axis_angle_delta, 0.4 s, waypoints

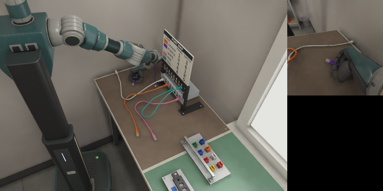R 298 -449 818, -40 23 -88, 50 87 0, 0, tips 18 36 106, 19 55 107, 7 45 63, -10 43 56, -22 42 51. Base. Camera -835 -306 1908, 67 -12 -73, -18 -98 0

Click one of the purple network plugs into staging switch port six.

position: -0.7 1.4 1.7; rotation: -0.57 0.37 0.74 0.8; thumb: 0.1 1.6 -1.0; index: 0.3 -1.5 -1.0; middle: 0.0 0.0 0.1; ring: 0.0 0.1 -0.1; little: 0.1 0.0 0.1
